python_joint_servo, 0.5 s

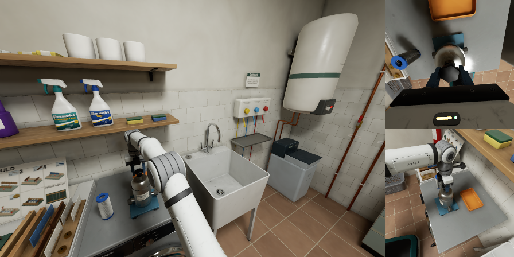R joints -24 45 53 0 82 -165, 682 275 237, 0 0 -100, 15 -99 0, 43. Torso joints 498. Camera 14 127 721, 91 -23 -33, -25 -97 0
arm.servo_j([-0.417, 0.783, 0.929, -0.001, 1.432, -2.877])
arm.gripper.move(0.043)
torso.move(0.498)

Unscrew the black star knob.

arm.servo_j([-0.417, 0.784, 0.922, -0.001, 1.438, -2.877])
arm.gripper.move(0.053)
